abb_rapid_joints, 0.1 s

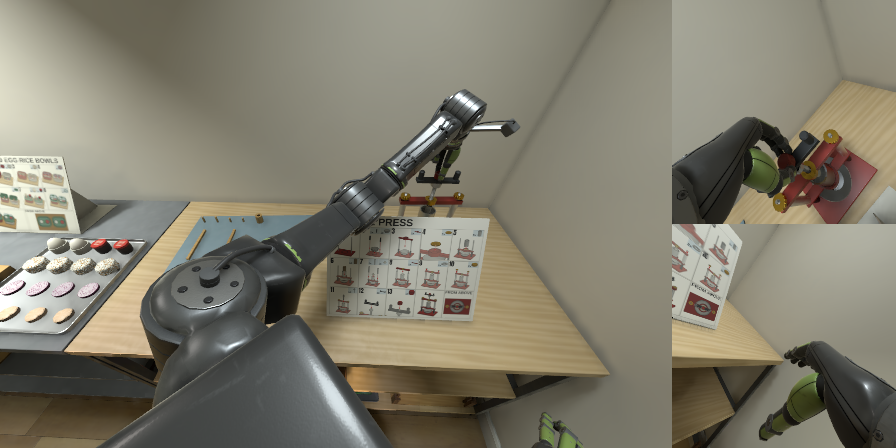R joints 26 47 -90 129 -47 -86 96, 367 -135 71, 58 0 -81, 81 -2 58, 96, tips 15 -12 123, 21 106 124, 4 106 125, -13 107 122, -28 104 102. L joints 73 20 -24 58 12 -94 34, 681 328 309, -1 -1 -100, -85 -53 1, 17, tips 16 -31 124, 23 -62 124, 6 -64 124, -10 -40 64, -21 -39 57. Torso joints 452. Base. Head 51 43. Camera 75 64 647, 46 58 -68, 78 -63 0
T_ROB_R: MoveAbsJ [26.2,46.5,-90.3,129.2,-47.0,-85.7,96.2], vmax, fine, tool0;
T_ROB_R: g_MoveTo 96.0;
T_ROB_R: Set_thumb [14.9,-12.1,123.0];
T_ROB_R: Set_index [21.1,105.7,124.2];
T_ROB_R: Set_middle [3.9,106.4,125.3];
T_ROB_R: Set_ring [-12.5,106.7,121.6];
T_ROB_R: Set_little [-28.1,104.4,102.2];
T_ROB_L: MoveAbsJ [72.6,20.2,-24.4,58.3,12.3,-94.4,34.3], vmax, fine, tool0;
T_ROB_L: g_MoveTo 16.9;
T_ROB_L: Set_thumb [16.2,-31.3,123.6];
T_ROB_L: Set_index [23.1,-62.2,124.1];
T_ROB_L: Set_middle [6.4,-64.1,124.1];
T_ROB_L: Set_ring [-9.5,-40.0,63.6];
T_ROB_L: Set_little [-20.9,-39.3,57.3];
Set_torso [452.2];
Set_base [0.0,0.0,0.0];
Set_head [51.3,42.5];

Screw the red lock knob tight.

T_ROB_R: MoveAbsJ [26.3,46.5,-90.3,129.1,-46.9,-85.7,96.1], vmax, fine, tool0;
T_ROB_R: Set_thumb [14.9,-12.0,123.1];
T_ROB_R: Set_index [21.1,105.6,124.3];
T_ROB_R: Set_ring [-12.6,106.7,121.6];
T_ROB_L: MoveAbsJ [71.9,24.4,-21.0,57.5,29.2,-87.6,6.4], vmax, fine, tool0;
T_ROB_L: g_MoveTo 1.9;
T_ROB_L: Set_thumb [15.2,-46.3,119.6];
T_ROB_L: Set_index [22.4,-57.6,122.4];
T_ROB_L: Set_middle [5.4,-57.1,122.1];
T_ROB_L: Set_ring [-9.5,-40.0,60.6];
T_ROB_L: Set_little [-20.4,-40.2,55.5];
Set_base [0.0,0.1,0.0];
Set_head [51.1,42.4];
